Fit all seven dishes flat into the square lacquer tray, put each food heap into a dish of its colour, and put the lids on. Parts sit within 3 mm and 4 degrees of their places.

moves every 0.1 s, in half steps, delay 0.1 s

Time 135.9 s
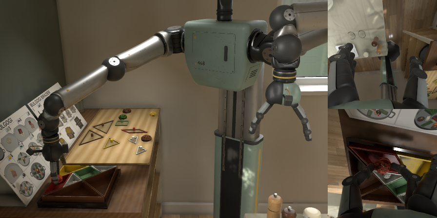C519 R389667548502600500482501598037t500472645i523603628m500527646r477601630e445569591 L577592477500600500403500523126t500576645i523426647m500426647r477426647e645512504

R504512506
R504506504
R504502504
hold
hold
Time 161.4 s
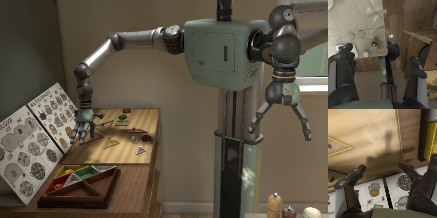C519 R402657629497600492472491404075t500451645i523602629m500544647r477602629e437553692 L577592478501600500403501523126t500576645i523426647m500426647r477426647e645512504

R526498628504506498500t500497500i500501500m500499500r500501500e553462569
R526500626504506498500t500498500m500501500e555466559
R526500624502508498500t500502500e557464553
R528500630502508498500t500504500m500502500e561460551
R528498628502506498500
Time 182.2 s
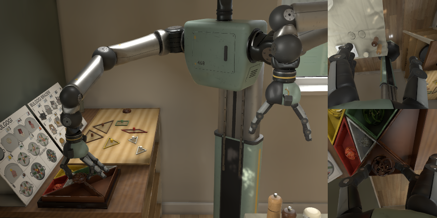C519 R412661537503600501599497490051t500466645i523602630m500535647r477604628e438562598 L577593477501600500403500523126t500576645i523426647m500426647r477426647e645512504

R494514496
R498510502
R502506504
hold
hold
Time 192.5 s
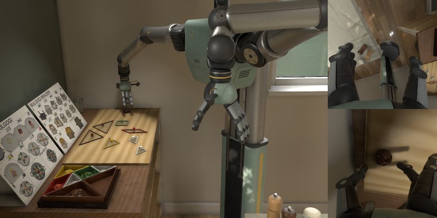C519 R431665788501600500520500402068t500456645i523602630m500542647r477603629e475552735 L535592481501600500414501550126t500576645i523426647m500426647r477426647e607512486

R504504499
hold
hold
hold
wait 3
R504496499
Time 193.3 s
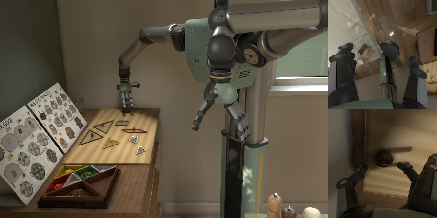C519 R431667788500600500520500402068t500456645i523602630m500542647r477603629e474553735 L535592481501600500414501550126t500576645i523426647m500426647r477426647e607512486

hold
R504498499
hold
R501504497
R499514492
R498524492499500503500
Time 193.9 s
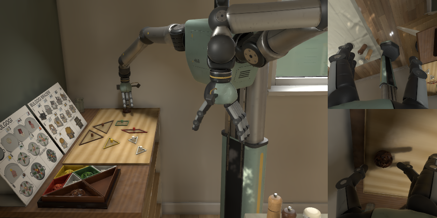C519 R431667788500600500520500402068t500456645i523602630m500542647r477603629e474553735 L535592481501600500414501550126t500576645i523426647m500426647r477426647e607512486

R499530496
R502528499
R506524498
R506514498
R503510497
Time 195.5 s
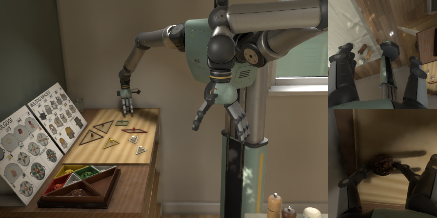C519 R431677787500600500520500402054t500463645i523604628m500535647r477604628e469560730 L535592481501600500414501550126t500576645i523426647m500426647r477426647e607512486

Rt500510498m500489498
Rt500510498m500487498
Rt500510498m500485498
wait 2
R497482505
R497470505
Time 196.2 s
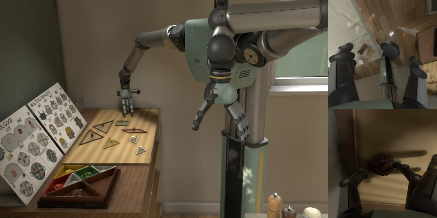C519 R431677787500600500520500402052t500466645i523604628m500535647r477604628e469560730 L535592481501600500414501550126t500576645i523426647m500426647r477426647e607512486

R502466499
R503462491
R497454478501500497500
R494450468
R484460438
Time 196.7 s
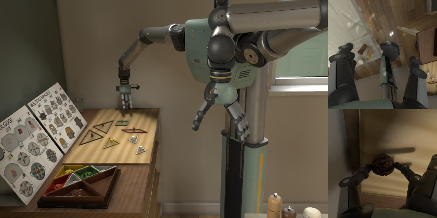C519 R430667785499600500520500402052t500466645i523604628m500535647r477604628e475552735 L535592481501600500414501550126t500576645i523426647m500426647r477426647e607512486

R472474400
R464486379
R463494376
R461498372
R462498374498500501500
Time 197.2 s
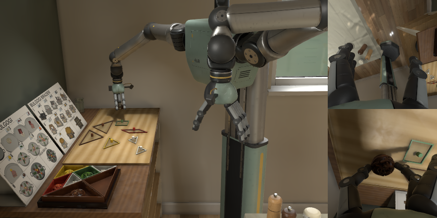C519 R421661759500600500520500402052t500466645i523604628m500535647r477604628e480547738 L535592481501600500414501550126t500576645i523426647m500426647r477426647e607512486

R462498374
R463496376
R465496377
R467498370
R472498372
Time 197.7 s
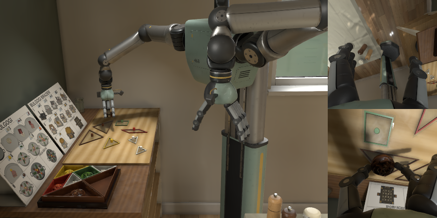C519 R410661724500600500520500402052t500466645i523604628m500535647r477604628e471549733 L535592481501600500414501550126t500576645i523426647m500426647r477426647e607512486

R473496370500502500500
R478496371498506501500
R485496368498506501500
R492496368500506500500
R495496372500506500500
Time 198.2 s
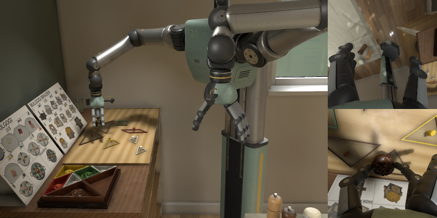C519 R403661688500600499517499401052t500466645i523604628m500535647r477604628e458554722 L535592481501600500414501550126t500576645i523426647m500426647r477426647e607512486

R501496370500506500500e449512432
R505498370500508500500e449508424
R511496370500508500500e451512419
R516498373500508500500e457514417
R520496372498508501500e459514412
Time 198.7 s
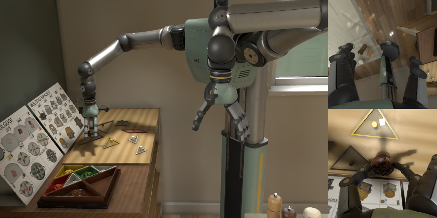C519 R403661648501600500509500400052t500466645i523604628m500535647r477604628e442558698 L535592481501600500414501550126t500576645i523426647m500426647r477426647e608512486

R525496374498508501500
R531496373498508501500
R535498373500508500500
R536498375500508500500
R540498376500508500500e488510390
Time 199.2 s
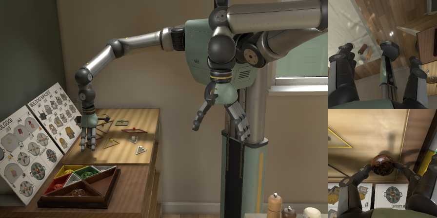C519 R409661616501600500502500400052t500466645i523604628m500535647r477604628e435562678 L535592481501600500414501550126t500576645i523426647m500426647r477426647e608513486

R542498375498506501500e495508386
R541496378498506501500e501492384
R540496380500506500500e511492381
R537494379499506503500e521504380
R538498387498506501500e529508388
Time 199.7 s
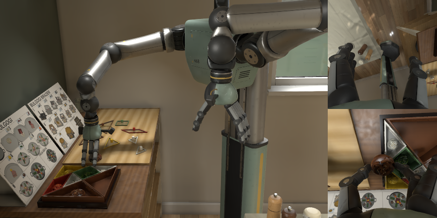C519 R420661581502600500495500400052t500466645i523604628m500535647r477604628e435562647 L535593480501600500414501550126t500576645i523426647m500426647r477426647e608512486

R535500399498504501500
R527502420
R521504441
R512506465
R508506481
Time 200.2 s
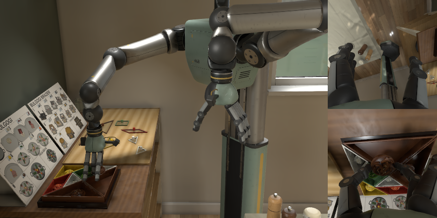C519 R428662555502600500492500400052t500466645i523604628m500535647r477604628e443564622 L536593480500600500414500550126t500576645i523426647m500426647r477426647e608512486

R504506492498502501500
R502504499
R501502502
hold
hold
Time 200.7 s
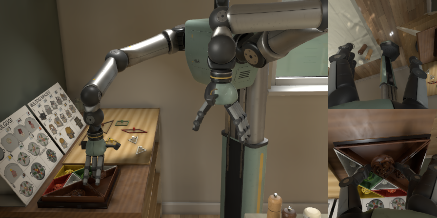C519 R429664552502600499491499400052t500466645i523604628m500535647r477604628e445566619 L535592480500600500414500551126t500576645i523426647m500426647r477426647e608512486

R501498504
hold
R500498506
R501498508
R501500508
hold
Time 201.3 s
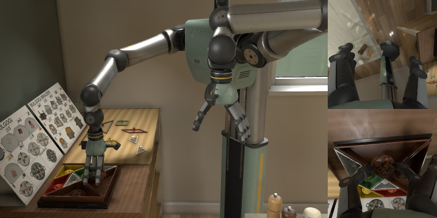C519 R429664553502600499491499400052t500466645i523604628m500535647r477604628e445566620 L535592480500600500414500550126t500576645i523426647m500426647r477426647e608512486

hold
hold
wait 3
R500510500503500501500
R501522497
R503526497
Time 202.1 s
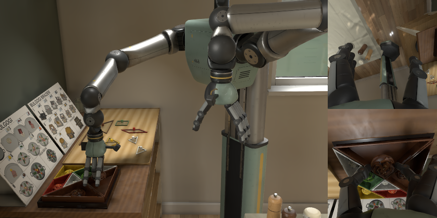C519 R429666552501600500491500400052t500466645i523604628m500535647r477604628e445566618 L535592481500600500414500550126t500576645i523426647m500426647r477426647e608512486

R501524502
R501518504
R501510504
hold
R501500504
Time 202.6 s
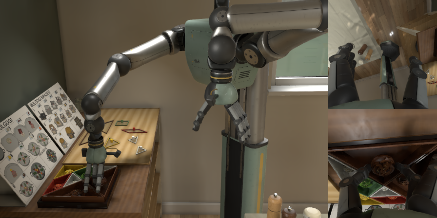C519 R429671552501600500491500400052t500466645i523604628m500535647r477604628e448570616 L535592480500600500414500550126t500576645i523426647m500426647r477426647e608512486

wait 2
Rt500492500m500504500
Rt500486499m500507500
Rt500481499m500510500
Rt500491500m500505500
Rt500502500m500499499
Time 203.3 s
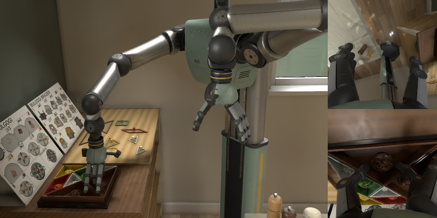C519 R429671552501600500491500400069t500455645i523604628m500541647r477604628e448570616 L535592480500600500414500550126t500576645i523426647m500426647r477426647e608512486

Rt500509500
Rt500509500
Rt500505500m500499500
Rt500501500m500499500
hold
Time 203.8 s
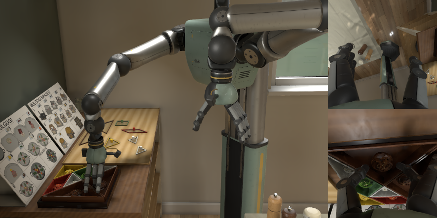C519 R429671552501600500491500400063t500459645i523604628m500540646r477604628e448570616 L535592480500600500414500550126t500576645i523426647m500426647r477426647e608512486

hold
R501478504t500503500i500499501m500497500r500499501
R504456507500498500500t500507500m500493500
R515448533500490500500t500510500m500490500
R527454565500482500500t500512500m500489500e455462571
R535470592499474498500t500512500m500489500e454460586
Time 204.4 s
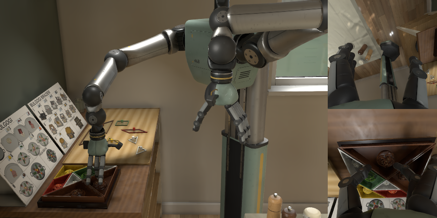C519 R431663556501600500496500400049t500466645i523603629m500532647r477603629e444566621 L535593480500600500414500550126t500576645i523426647m500426647r477426647e608512486

R543486610501466497500t500504500i500499501m500493499e461472596
R548496617501460497500m500499500
R550498618501454497500t500502500m500499500
R551500620502450499500t500503500m500498500
R548500619502450499500t500514496i500498501m500479493r500497502
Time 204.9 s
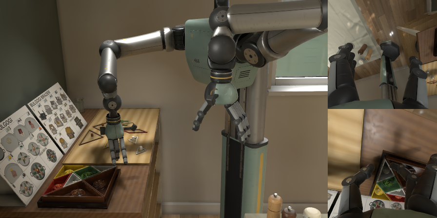C519 R444660589500600500538500408033t500474645i523602630m500524646r477603629e433559655 L535592480500600500414500550126t500576645i523426647m500426647r477426647e608512486

R548500617501452497500t500501500i500500499m500500501r500500499e499492595
R548500619501452497500t500501501i500501499m500502502r500501499e504490599
R548500617499454498500m500507503e513490599
R550502616499458498500
R543508604500466500500
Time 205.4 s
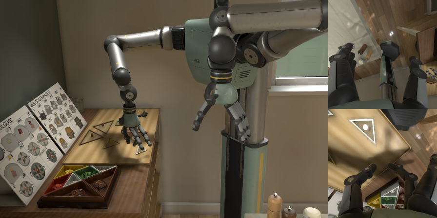C519 R457660621500600500574500433026t500477645i523603629m500521647r477603629e436557683 L535592481500600500414500550126t500576645i523426647m500426647r477426647e608512486

R537516589500474500500
R526522561502484499500
R517526541502490499500
R509524520
R504518507
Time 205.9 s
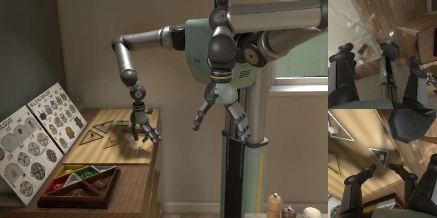C519 R463665636500600500584500445026t500477645i523602629m500521647r477603629e441559696 L535592481500600500414500550126t500576645i523426647m500426647r477426647e607512486

R503510503
R501504502
R501502502
hold
hold
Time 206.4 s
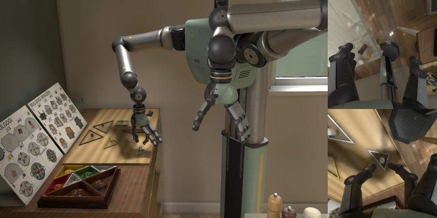C519 R464668636500600500584500445026t500477645i523602629m500521647r477603629e441560697 L535592481500600500414500550126t500576645i523426647m500426647r477426647e607512486

hold
hold
hold
R501498497
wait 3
R501512502
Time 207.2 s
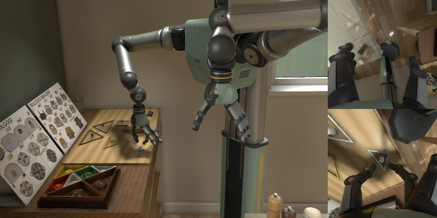C519 R464668636500600500584500445026t500477645i523602629m500521647r477603629e441560696 L535592481501600500414500550126t500576645i523426647m500426647r477426647e607512486

R501526502498502501500
R503528503
R501524504
R503516501
R502510499
